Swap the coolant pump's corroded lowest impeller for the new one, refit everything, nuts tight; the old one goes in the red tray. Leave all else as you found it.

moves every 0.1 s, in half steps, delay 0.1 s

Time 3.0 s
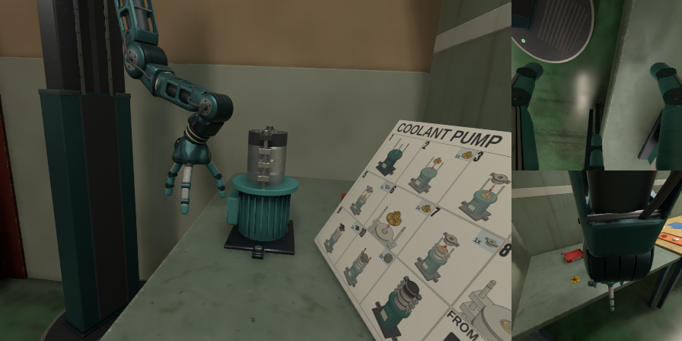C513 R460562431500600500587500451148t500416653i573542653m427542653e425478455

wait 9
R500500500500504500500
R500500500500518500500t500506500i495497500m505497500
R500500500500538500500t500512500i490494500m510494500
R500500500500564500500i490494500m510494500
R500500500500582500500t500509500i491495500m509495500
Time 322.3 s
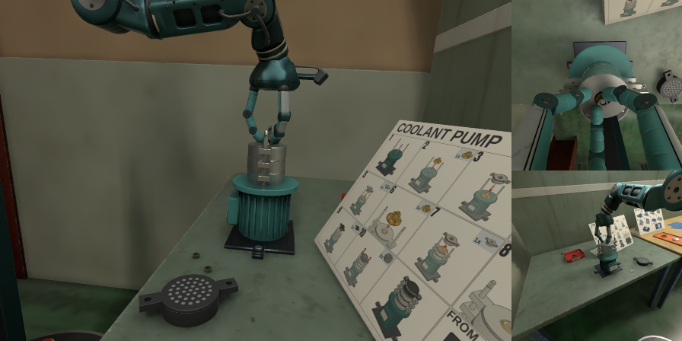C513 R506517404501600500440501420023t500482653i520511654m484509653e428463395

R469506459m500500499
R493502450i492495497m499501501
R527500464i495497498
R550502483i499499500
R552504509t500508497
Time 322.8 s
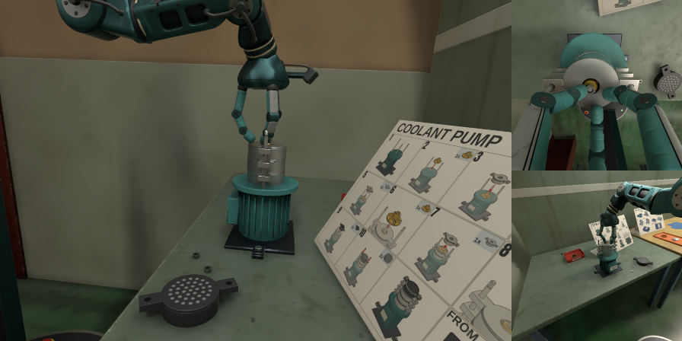C513 R504517397501600501441501420023t500476655i514508652m484509653e431461391

R529502531i502501501
R496500526t500501499
R474502516t500499500m507496498
R476504506m508496497
R490502504500500500500m503498499
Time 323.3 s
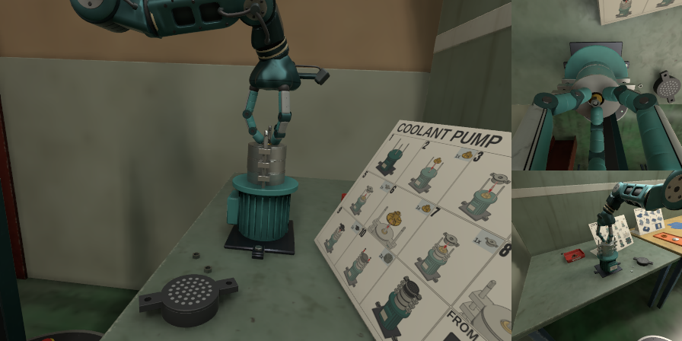C513 R506517400500600500440500420020t500482652i516509653m483510653e429462393

R500500498m500500499
R500500494m499501500
R498500494
R490500490
R488500484
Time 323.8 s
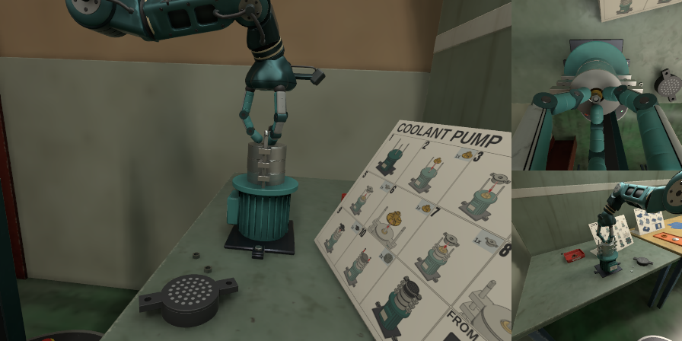C513 R505517399500600500440500420019t500482652i516509653m485509652e429462392

R508500482
R530500485
R536500507t500504499
R523500534
R495500550
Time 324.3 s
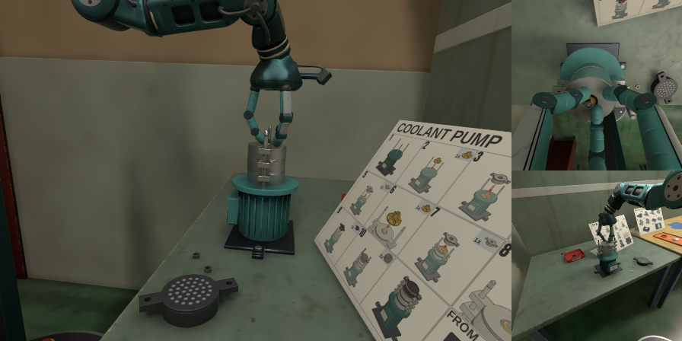C513 R509517397499600500440499420022t500482652i516509653m481511653e434458392

R473504552m506497499
R460504519m506496498
R456502483t500499500m502499499
R467506455i494496498
R491504450i491495497m499500500
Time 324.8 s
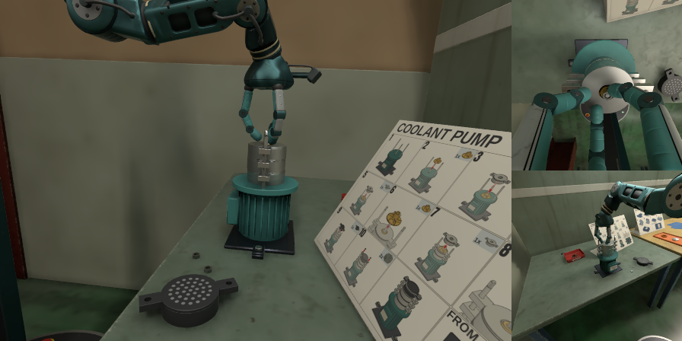C513 R503517402501600500441500420023t500482652i520512654m485509652e426465393

R527500464i495497498
R550500485t500504499i499499500
R552502509t500509498i501501501
R529504535i502501501
R495500546t500501499
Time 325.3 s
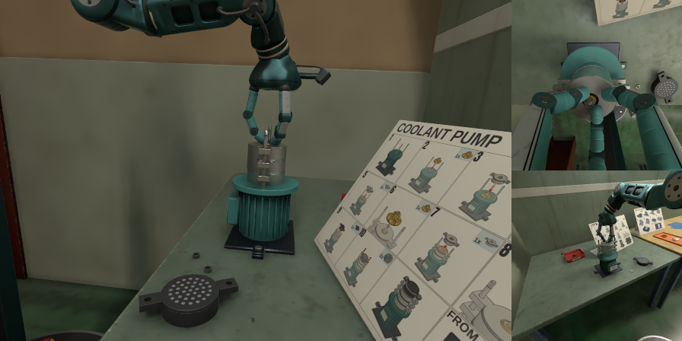C513 R509517398499600500440499420022t500482652i515509653m480512653e434458392

R469502550t500499500m507496499
R458502519m507496498
R458504489m502499499
R469508459i493496497m501500500
R497504450i491495496m499500500
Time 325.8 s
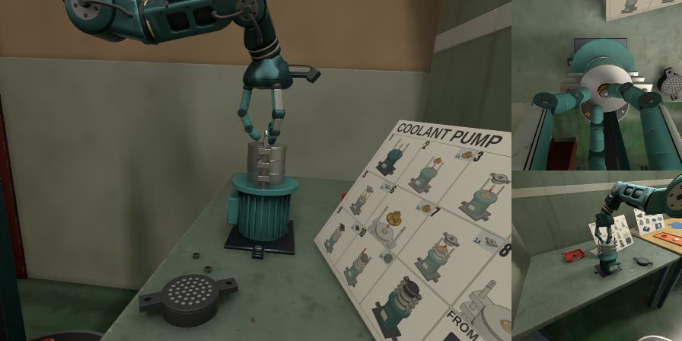C513 R502517402501600499440500420023t500482652i521512654m485509652e425465393

R529500462i495497498
R552500483i499499500
R550504509t500507498i501501501
R527504535t500504499
R495500546t500501500
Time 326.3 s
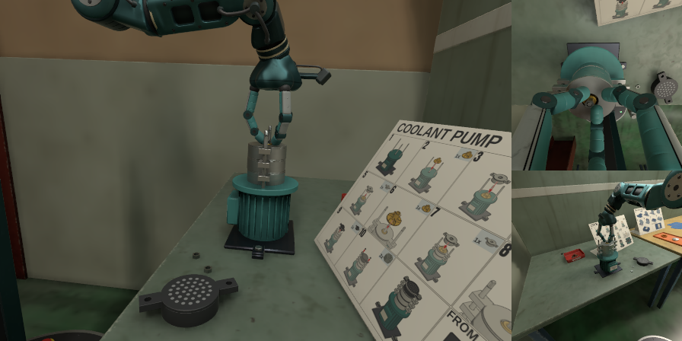C513 R509517398499600500440499420022t500482653i515509652m481511653e434458392

R471502550m506497499
R458504521m507496499
R456502489m502499500
R469508459i494497498
R495510448i495497499
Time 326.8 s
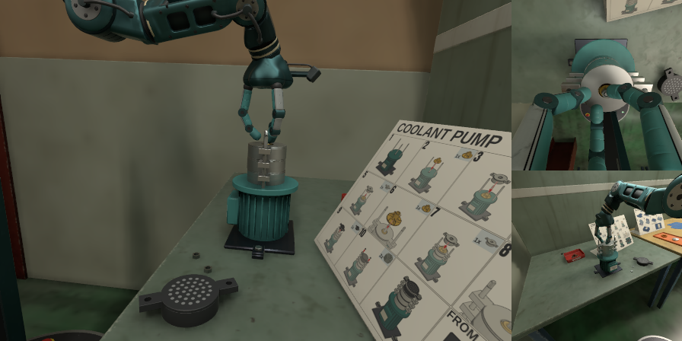C513 R502516402501600499440500420021t500482653i518511653m485509652e425465393

R531502463
R552500483t500502499i499500500
R552504507t500506498
R529502533t500504498i501501500
R495500548t500501499
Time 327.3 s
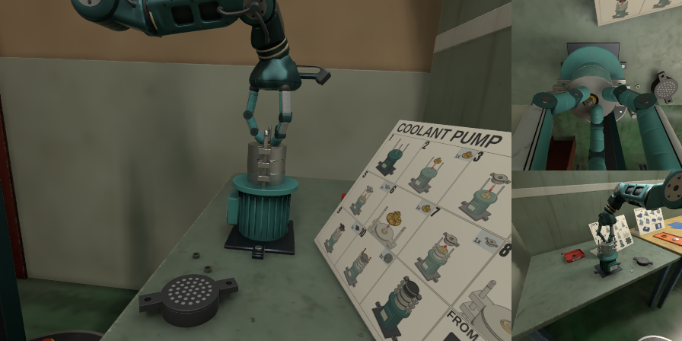C513 R509517398499600500440499420023t500481653i515509652m479512654e434458392

R473502548m507496498
R478504514t500499500m507496497
R490502480t500499501m502499499
R494504472i496498500
R496502482i497498500
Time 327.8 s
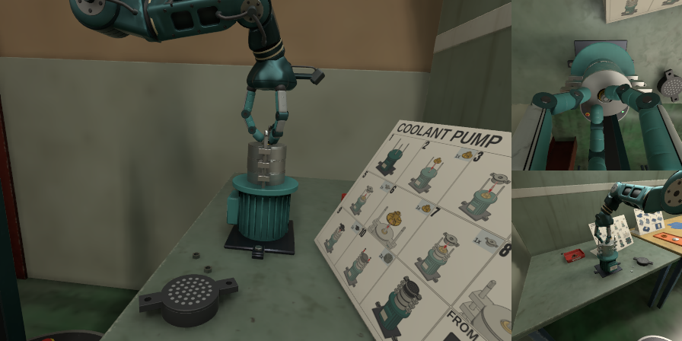C513 R506517401500600500440500420021t500481652i517510652m485509652e429462393

hold
hold
hold
Ri501500500
hold
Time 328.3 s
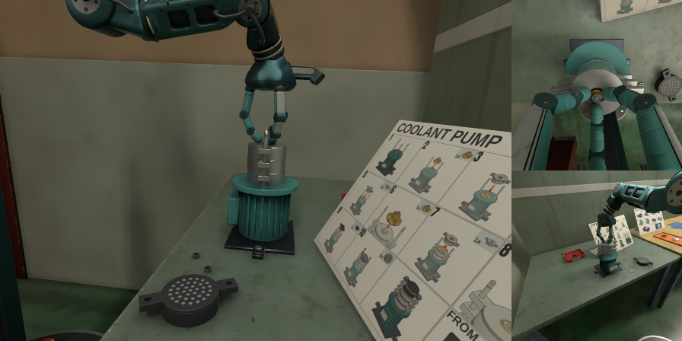C513 R506517400500600500440500420019t500482653i515509653m485509652e429462393

R500500500
hold
hold
R500500502500466500500
R500500500500432500500
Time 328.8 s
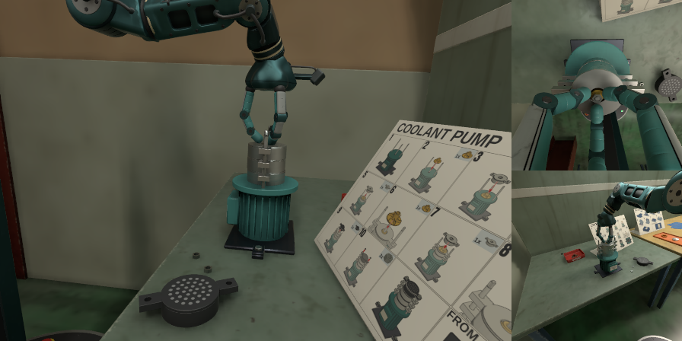C513 R506517400500600500442500419019t500482653i516509652m485509652e431461393

R502500498500416500500
R502500498500414500500
R502500500500416500500
R500500500500420500500
R498500502500448500500
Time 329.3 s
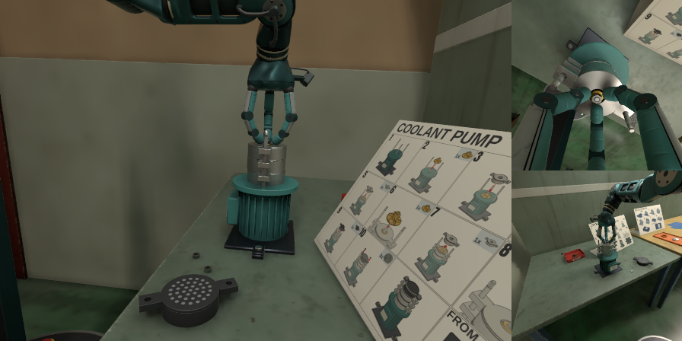C513 R506517400501600500513500401019t500482653i516509653m485509652e445446390

hold
R500500500500496502500
hold
hold
R500502500500502500500t500503500i498499500m501499501
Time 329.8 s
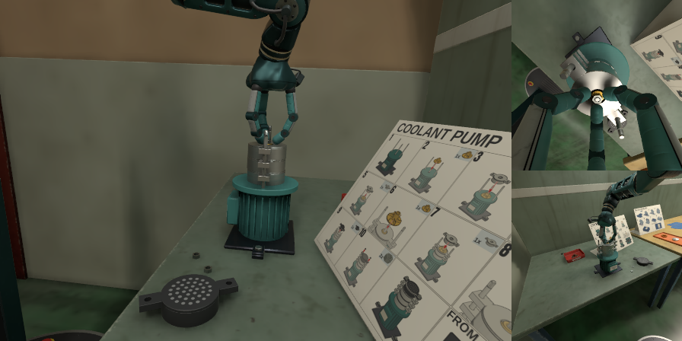C513 R506517400500600500529500404019t500482653i516509652m485509652e448441390

R500504500500504500500t500505500i496497500m503498501
R500504500500506500500t500505500m504498500
R500504500500512500500t500505500i495497500m505497500
R500504500500540500500t500505500i495497500m505497500
R500504500500572500500t500503500i500500499m501500500
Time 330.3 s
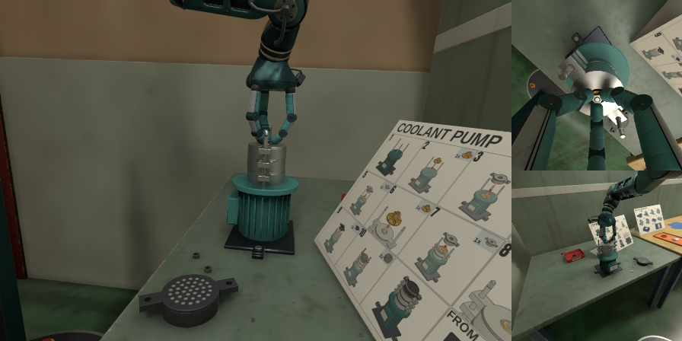C513 R506517400500600500522500402010t500487653i512507653m488507653e445446390

R498506500500596500500t500510495i488493493m513492492
R498506500500606500500t500519488i477487483m524486482
R498506500500612500500t500525483i469482475m531482474
R498506500500612500500t500522485i472484478m528484478
R498510502500612500500t500517488
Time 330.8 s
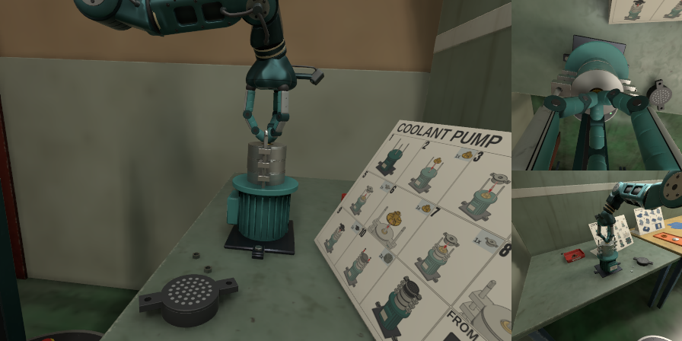C513 R506517400500600500438500422000t500494650i507504650m492504650e428463393

R498510502500612500500t500518488i475485479m526485479
R500508504500586498500
R500508504500542498500
hold
hold
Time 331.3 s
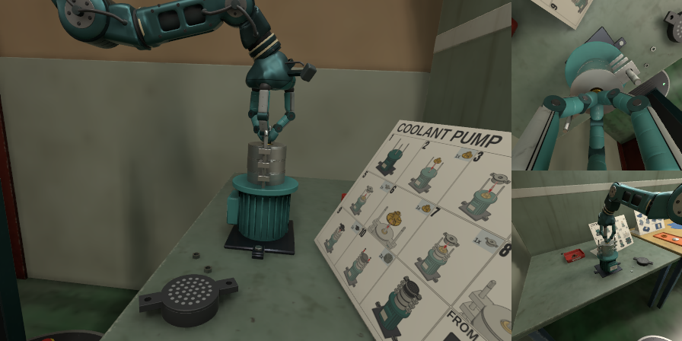C513 R506517400500600500402500478000t500494650i507504650m492504650e423467397

hold
R500500502t500515490i478487482m523487482
R500492502t500504497i490494493m510494493
Rt500492501i504502500m496502500
R500492502t500488503i509505502m492505502
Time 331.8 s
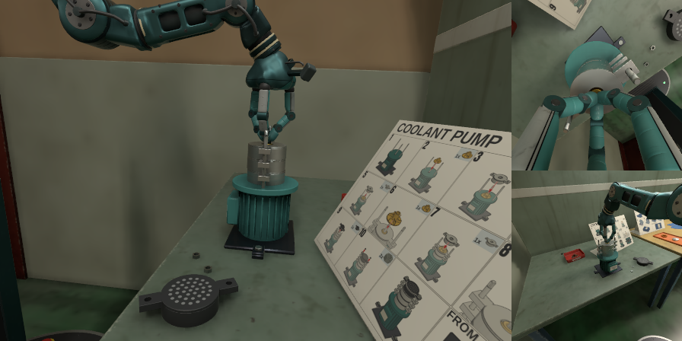C513 R506516400500600500402500479000t500493650i508504650m492504650e423467397

hold
Rt500494502
hold
hold
R500500500
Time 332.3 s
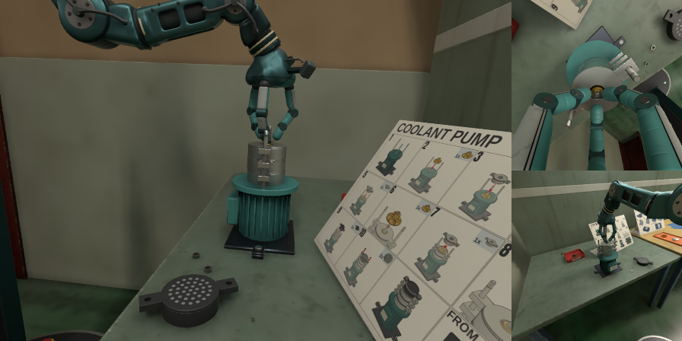C513 R506516400500600500402500478019t500482652i516509652m485509652e423467398

hold
hold
hold
hold
hold
hold
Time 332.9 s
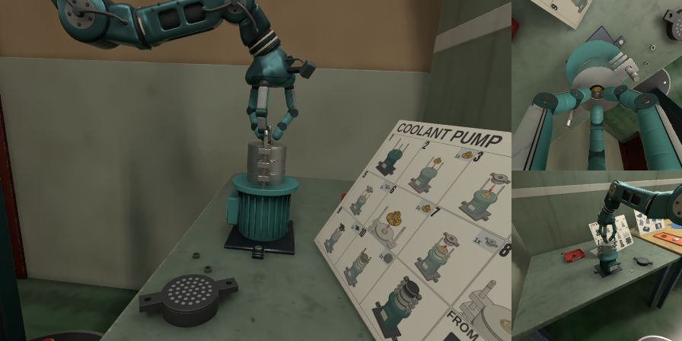C513 R506515400500600500402500478019t500482652i516509652m485509652e423467398

hold
R500500498
hold
hold
hold
R500506500
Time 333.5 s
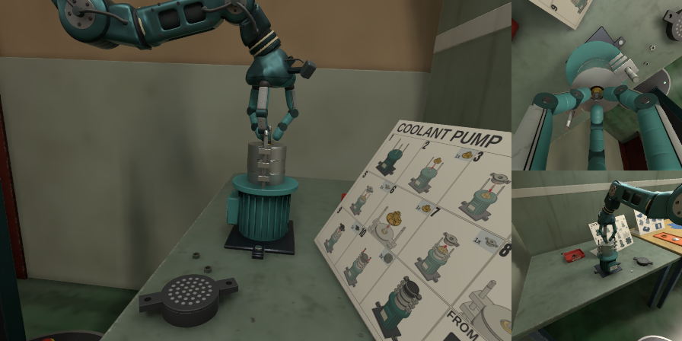C513 R506516400500600500402500478019t500482652i516509652m485509652e423467397

R498512500
R498510500
hold
hold
R500500500500462500500
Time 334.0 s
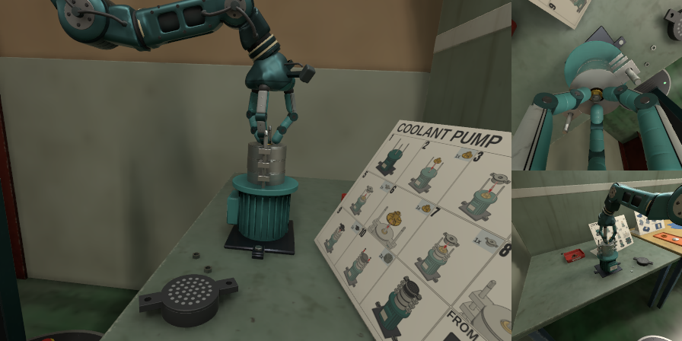C513 R505517400500600500402500478019t500482652i516509652m485509652e423467397

R500500500500424500500
R502500498500408500500
R502500498500406500500
R500500498500404500500
R500500500500412500500
